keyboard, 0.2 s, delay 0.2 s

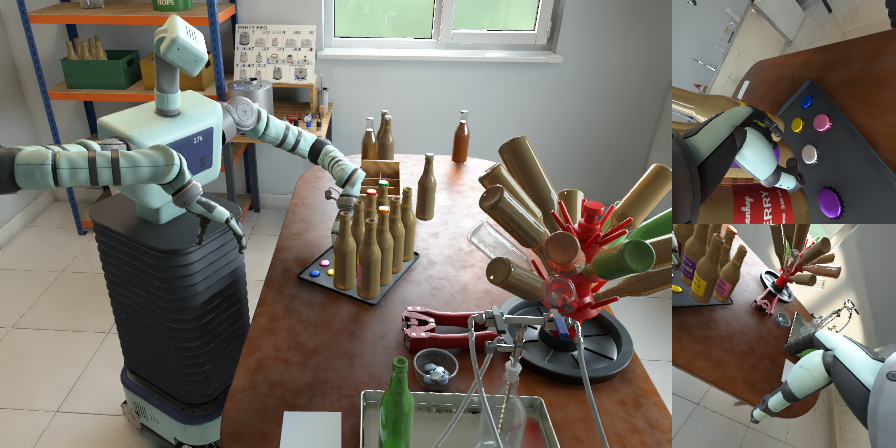R -248 621 1018, 1 100 0, 97 -1 -24, 81, tips 13 -10 103, 18 89 104, 3 90 105. L 17 844 1358, 12 99 -4, 35 0 94, 23, tips 13 -15 91, 13 -64 91, 6 -37 62. Base. Camera 899, 0 49 87, 100 0 0

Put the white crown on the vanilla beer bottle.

L> x1
